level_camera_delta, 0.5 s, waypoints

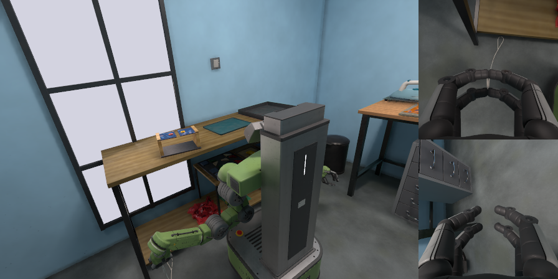R 833 958 1239, 66 72 -22, -75 58 -32, 22, tips 18 -19 147, 18 19 146, -18 19 146, -18 -19 146. L -358 940 701, -24 91 35, 82 -1 57, 0, tips 18 5 132, 18 -5 132, -18 -7 132, -18 5 132. Base. Camera 1290, -4 38 92, 99 11 0

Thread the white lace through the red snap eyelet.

R500500500500500500501t500500500i500500500m500500500r500500500 Lt500491494i500513491m500513492r500487492 B500500500
